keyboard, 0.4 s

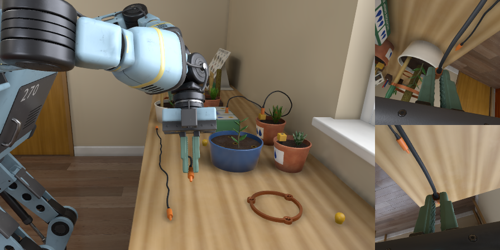R 15 274 546, 5 87 -49, 100 -6 -1, 9. L -47 250 1092, -8 76 65, -94 16 -30, 9. Base. Camera 418, 1 32 95, 100 -3 0

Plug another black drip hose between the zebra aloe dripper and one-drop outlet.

R> d4 r16 w20 i15 e3 l3 x9 L> r36 w1 k3 q12 l10 x9
